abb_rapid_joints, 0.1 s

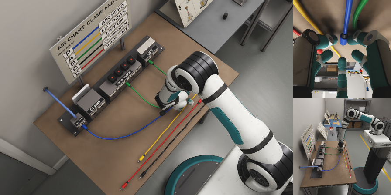R joints 5 64 108 104 -36 -51, 475 -182 880, -7 -57 -82, 50 -73 46, 38, tips 0 -27 147, 26 -8 146, 16 22 147, -15 22 146, -26 -8 146. Torso joints 892. Base. Camera 240 367 2264, 25 -28 -93, -75 -66 0
MoveAbsJ [5.2,63.6,107.8,103.9,-36.2,-50.7], vmax, fine, tool0;
g_MoveTo 37.7;
Set_thumb [0.0,-26.9,146.7];
Set_index [25.6,-7.9,146.3];
Set_middle [15.6,21.9,146.6];
Set_ring [-15.5,21.8,146.4];
Set_little [-25.5,-8.4,146.3];
Set_torso [891.6];
Set_base [0.0,0.0,0.0];

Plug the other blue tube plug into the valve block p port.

MoveAbsJ [5.4,63.6,109.0,101.2,-35.1,-48.6], vmax, fine, tool0;
g_MoveTo 37.9;
Set_thumb [0.0,-27.0,146.8];
Set_index [25.7,-8.0,146.3];
Set_middle [15.6,22.1,146.6];
Set_ring [-15.5,21.9,146.3];
Set_little [-25.7,-8.3,146.3];
Set_base [0.1,0.0,0.0];
